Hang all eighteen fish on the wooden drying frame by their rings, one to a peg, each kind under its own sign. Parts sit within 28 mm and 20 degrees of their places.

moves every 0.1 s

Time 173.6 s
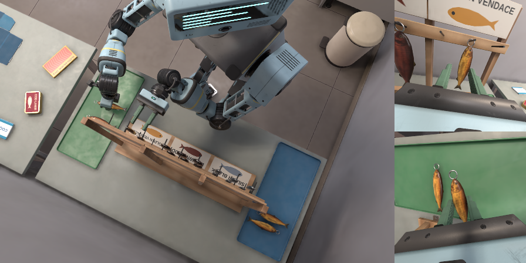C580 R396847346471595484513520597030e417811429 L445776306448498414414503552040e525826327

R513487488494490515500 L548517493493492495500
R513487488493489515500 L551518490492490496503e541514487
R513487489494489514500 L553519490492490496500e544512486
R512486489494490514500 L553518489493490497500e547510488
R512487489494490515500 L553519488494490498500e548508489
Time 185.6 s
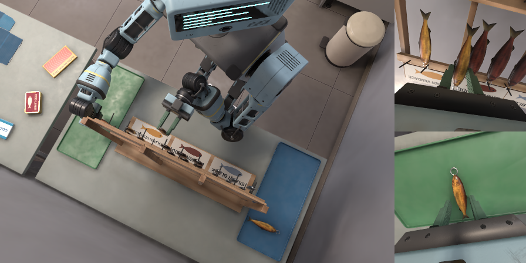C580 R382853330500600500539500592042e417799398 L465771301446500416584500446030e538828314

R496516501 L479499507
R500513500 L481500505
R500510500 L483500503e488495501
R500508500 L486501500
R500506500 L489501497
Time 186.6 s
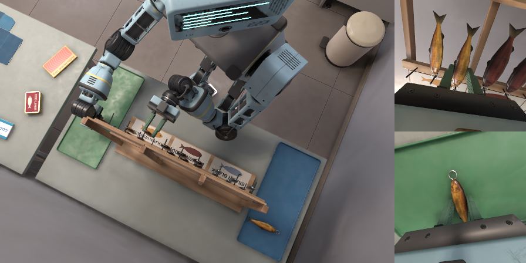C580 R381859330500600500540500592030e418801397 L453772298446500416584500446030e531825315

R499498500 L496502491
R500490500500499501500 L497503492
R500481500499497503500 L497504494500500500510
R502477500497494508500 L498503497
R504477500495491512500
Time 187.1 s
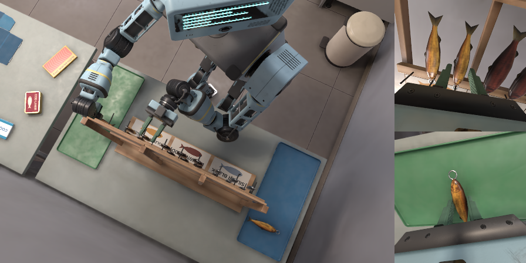C580 R382851330491600496533506594030e417801401 L451773295446500416584500446040e532825314

R507477499494490513500 L500500500
R508475499494489514500 L501500501
R509475499494489514500 L505500508e500501501
R509475499494489514500 L509501515501501500500e502503504
R510475499494489514500 L508503516501507498500e508504501
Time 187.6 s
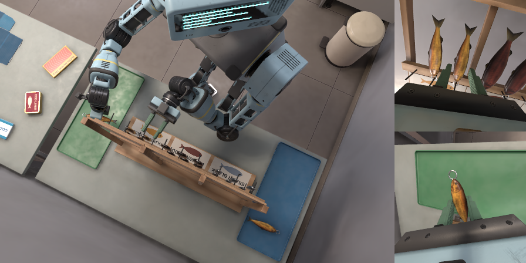C580 R386839329470594483511521597030e414804413 L454773298446500416584500446040e533826314

R511474499494489514500 L504505514502513496500e514505495
R511474499495489513500 L502510512502516494500e520505491
R511474499494490514500 L501515512502517494500e525504489
R512474500494490514500 L501519511502518494500e530504486
R513474500494489514500 L502523510501518493500e533503484
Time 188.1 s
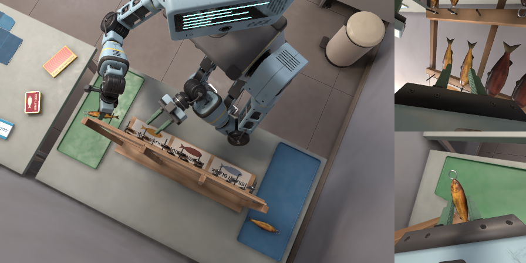C580 R393823329450578463481532593030e411803421 L455781306422510438561494421040e544828310

R513473499494489514500 L503526510500517493500e535500482
R513473500494489514500 L503528509501517493500e537496480
R513473500494490514500 L504529508501518493500e539493478
R514473500494490514500 L506531507500517493500e541489476
R515473500494489515500 L509531506499517493500e540485476
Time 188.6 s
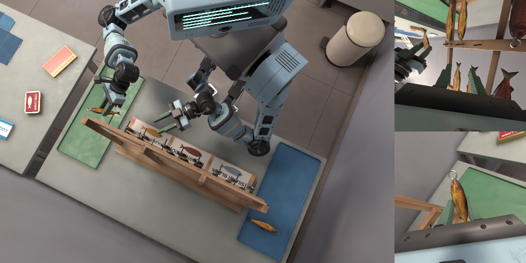C580 R400808329441558444454533583030e409801427 L458797310408521466532487406040e565825298

R515473499494489515500 L511531506498517492500e540481476
R515474500494490514500 L513532505498517492500e538477476
R516473499494490514500 L514533505498517492500e536473476
R516473498494490514500 L518533504498517491500
R516473498494489515500 L521531503497516491500
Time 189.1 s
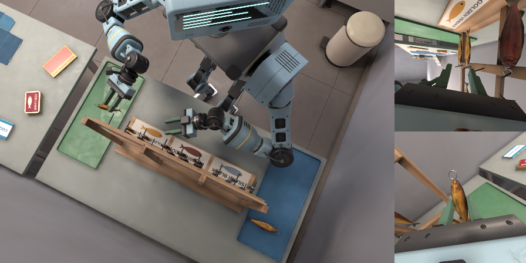C580 R408795328440537429433526569030e407798432 L465813313406534492501481402040e585812285

R516474497494489515500 L525530502496516491500
R516474495494490514500 L529530501495516491500
R515474492494490514500 L533529498495515490500
R515476490494490515500 L537527497495515489500
R513478489494491514500 L542525495494514489500
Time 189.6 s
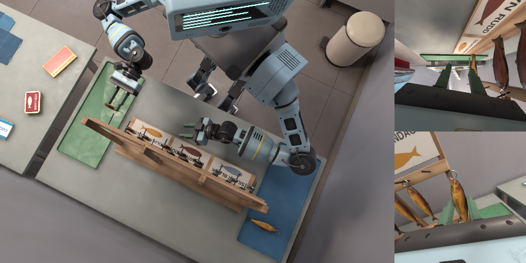C580 R418779324450510414414509551030e405795433 L484831312416552516467474409040e600792276

R511482489495492512500 L547523493494513488500
R509487491497493509500 L550520491494512488500
R506492494498495506500 L552516488493510488500
R502496497498498503500 L552512486493508488500
L552509485494507489500
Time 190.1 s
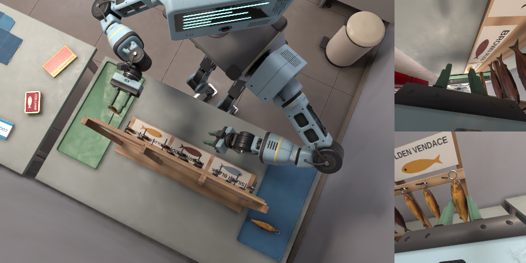C580 R421774320457500409409500543030e405794433 L512840305433571521446473421040e615769277

R500500500500500500500 L552506482494506489500
L551504480494504489500
L549501477495502490500
L548499475496501490500e520470522
L547497472496500490500
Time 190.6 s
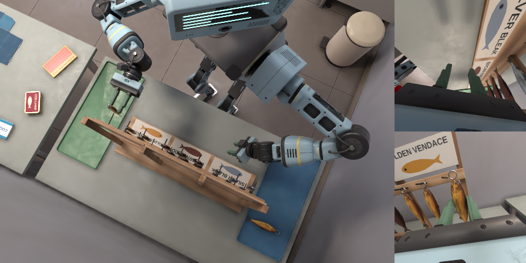C580 R421774320458500409409500542030e405794433 L539841292449585515437476426040e628750287

L545496469496499490500
L542496466496499490500
L539495463497498491500
L536494460498497492500
L533494457497497492500
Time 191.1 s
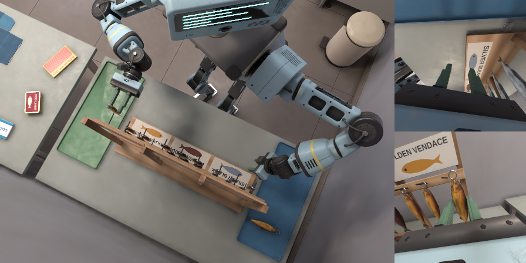C580 R421774320458500409409500542030e404794433 L561839271464593508437482424040e633739296

L529495454497496492500
L525496452498496492500e499508496
L520498450499496493500
L516500449499496494500
L511502448499496494500
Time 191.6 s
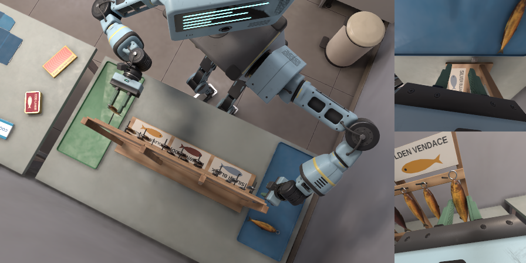C580 R421774320458500409409500543030e405794433 L573837244476597503441488420040e632743292

L506504447499496494500
L502507447499495493500
L499510448499495493500
L496515450499494492500
L495518453499492491500
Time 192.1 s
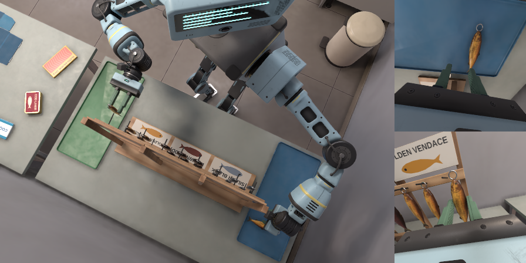C580 R421774320457500409409500543030e404794432 L573842218487599501447494415040e619759279

L497517465499492491500
L500515479499492492500
L501510489499493494500
L502506495500496495500
hold
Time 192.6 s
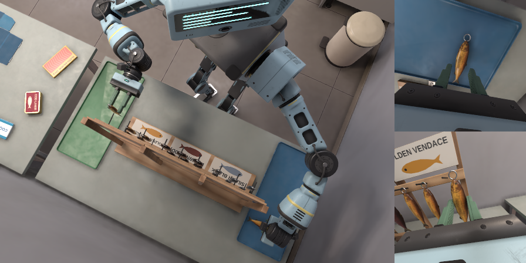C580 R421774320457500409409500543030e404794432 L573848207500600501458501409040e608769272

hold
L500500500
hold
R501500499 L501502500
R508500494 L504508497500499500500
R514499489 L507515495500499501500
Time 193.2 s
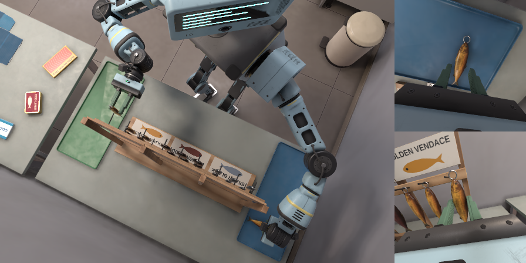C580 R422774319457500410410500543030e405795431 L573850207500600500458500409040e607770272

R512500486 L506518497
R506501486 L503516499
R501501489 L500512500
R497501492 L500510500
R496502492 L500508500
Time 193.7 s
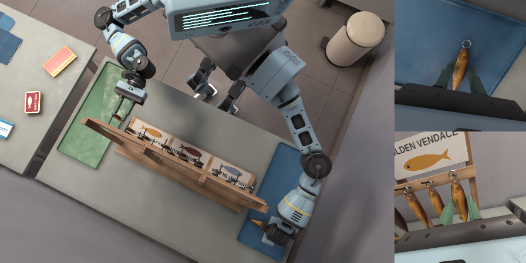C580 R425775312457500410410500543030e407797423 L575858206500600500459500409040e605774271

R497502492 L500506500
R496502491
R496503491 L500501500500500500488
R496503492 L501500500
R497503493500500500510 L501500499
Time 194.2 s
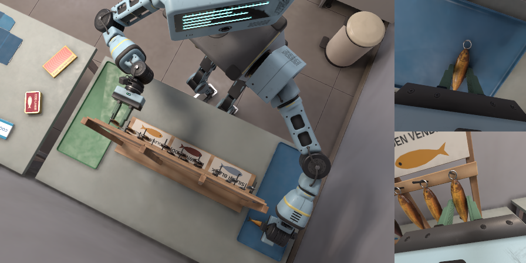C580 R423776308457500410410500543030e407797421 L575859206500600500459500409030e604775271

R498502496
R500502498 L500498500499500500500
R500501500 L500490500497501499500
R501500502 L501482500495502499500
R504500510 L502480500491505498500
